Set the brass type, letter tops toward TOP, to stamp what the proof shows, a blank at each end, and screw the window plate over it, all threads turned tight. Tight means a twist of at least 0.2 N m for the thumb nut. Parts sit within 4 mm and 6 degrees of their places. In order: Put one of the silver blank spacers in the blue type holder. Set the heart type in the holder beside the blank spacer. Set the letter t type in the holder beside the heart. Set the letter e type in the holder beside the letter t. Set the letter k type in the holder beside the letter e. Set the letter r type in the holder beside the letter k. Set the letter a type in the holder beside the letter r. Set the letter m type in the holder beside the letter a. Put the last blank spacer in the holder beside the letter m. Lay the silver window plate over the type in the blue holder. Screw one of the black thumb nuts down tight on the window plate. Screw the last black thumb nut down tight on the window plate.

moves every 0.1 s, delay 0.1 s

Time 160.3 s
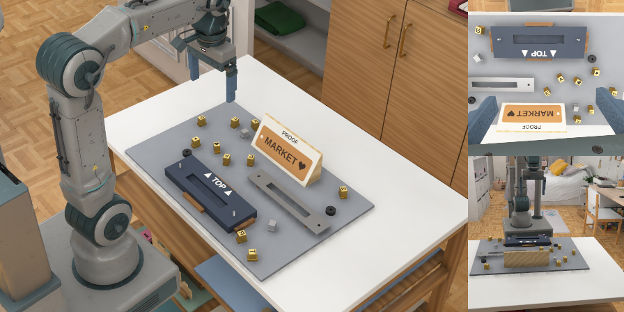C541 R489725565501600500430500571110e428666501

hold
R497500496500501500500
R492500490500502501500
R484500478500504501500
R476500468500505500500
R475499467500505500500
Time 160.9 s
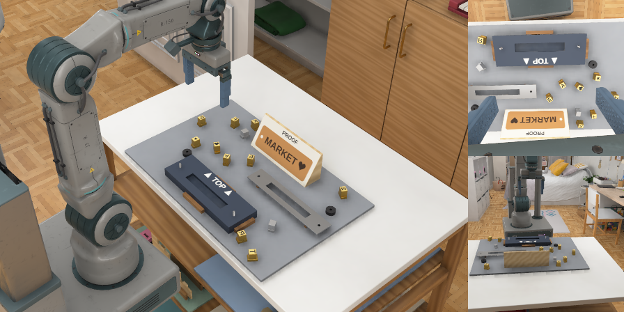C541 R484725559500600500433500574110e424666497

R481499474500504500500
R490500486499503501500
hold
R499500499
R500500500500500500500
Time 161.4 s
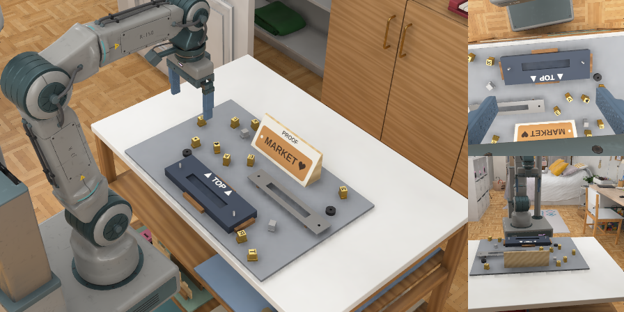C541 R477725550500600500437500578110e415668488

R500500500
R503507506500504500500
R508518515500511500500
R517536532500523500500
R525554550500536499460
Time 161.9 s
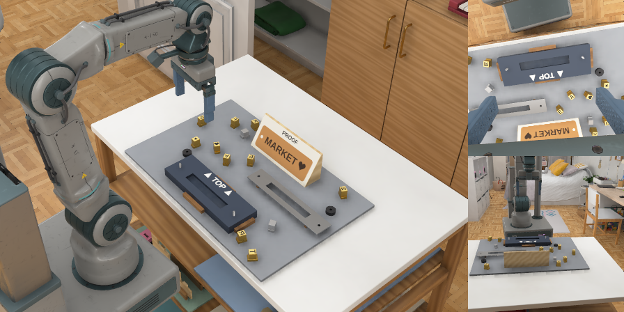C541 R479730554500600500445500584110e417667490

R532566563500546500460
R534570568500551500460
R535570570500552499460
R535570571500552499464
R535570570501551499500
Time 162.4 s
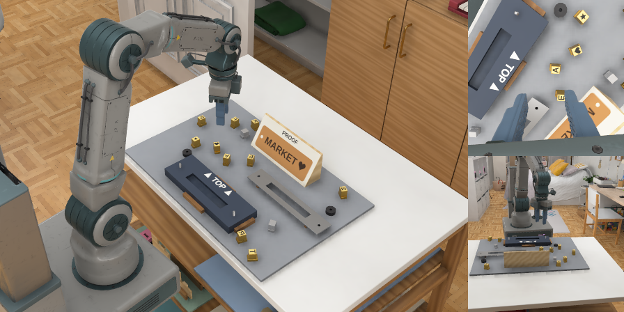C541 R494760583500600499516501599041e443669519

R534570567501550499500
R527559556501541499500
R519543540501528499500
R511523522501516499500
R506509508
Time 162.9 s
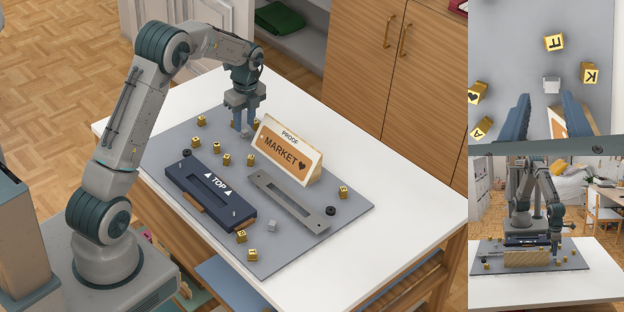C541 R509793614499600500581501558034e463689551

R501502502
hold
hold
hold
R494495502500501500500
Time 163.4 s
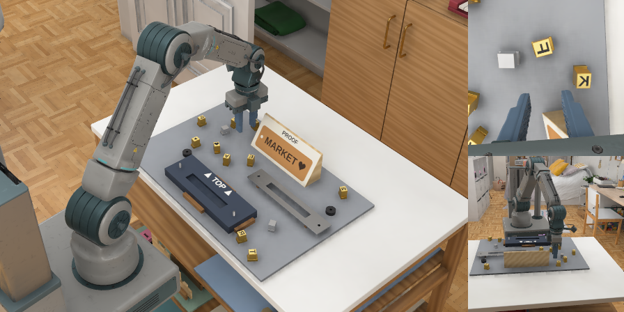C541 R509794615500600500583500556034e464691554

R486492504500503500500
R475493507500505500500
R468498509500506500500
R471504508500505500500
R480508505500503500500
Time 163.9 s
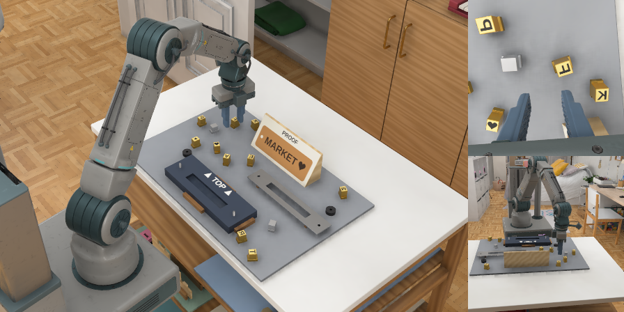C541 R499792618500600500587500550034e459688554

R491506502
hold
R499500500500500500500
hold
R499499501
R495495502
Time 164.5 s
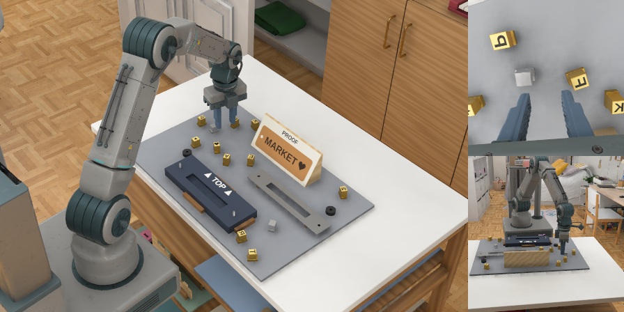C541 R495794619500600500588500548034e456688555

R489493503500501500500
R482498504
R479505505
R485506504
hold
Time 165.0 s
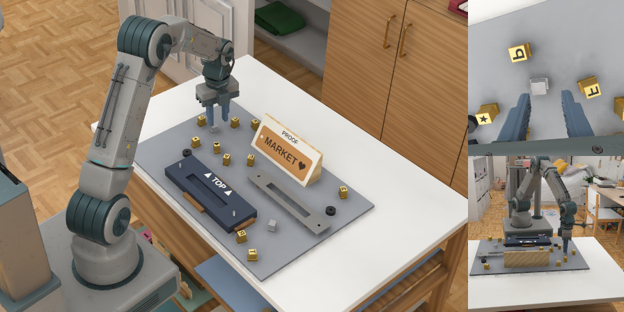C541 R489793621500600500588500547034e453687555

hold
hold
R500507500500501500500
R500513500
R500513500
